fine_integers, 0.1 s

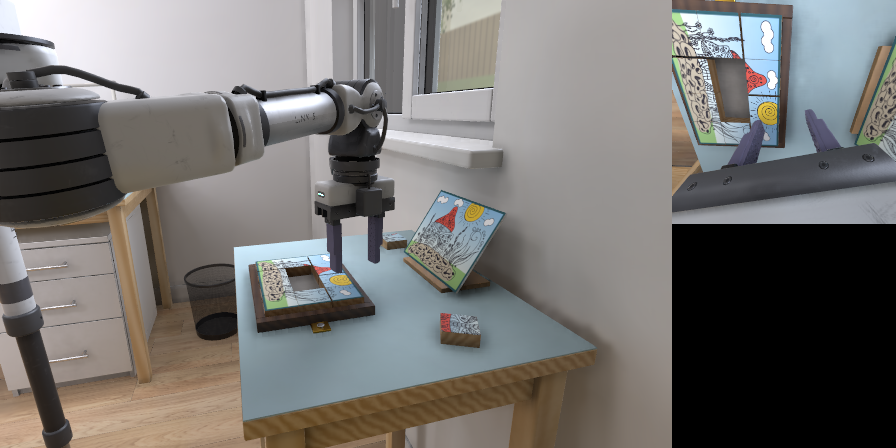R 691 -133 797, 0 0 -100, 97 24 0, 58. Base. Camera 504 -657 1013, 27 92 -28, 96 -29 -2
69068,-13347,79656,19363,24712,-33,5771,0,0,0

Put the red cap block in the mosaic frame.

71975,-19010,79756,15496,27300,-28,5771,2,-1,0
